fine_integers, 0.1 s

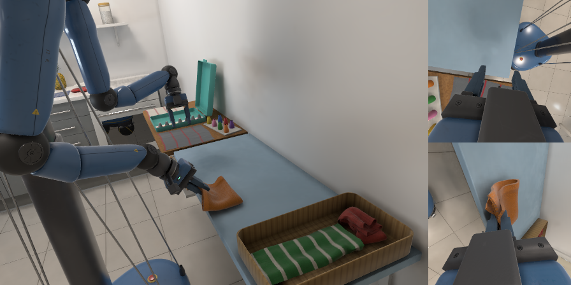R 323 -150 46, 69 0 -72, 72 0 69, 10. L 369 266 141, 0 -42 -91, -100 0 0, 60. Base. Camera 144 -899 540, 27 88 -40, 93 -34 -11
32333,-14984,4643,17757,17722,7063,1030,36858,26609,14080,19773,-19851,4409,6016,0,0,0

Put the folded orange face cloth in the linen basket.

33876,-15097,7614,18524,18506,6083,517,36865,26638,14072,19772,-19846,4410,6016,-6,13,4
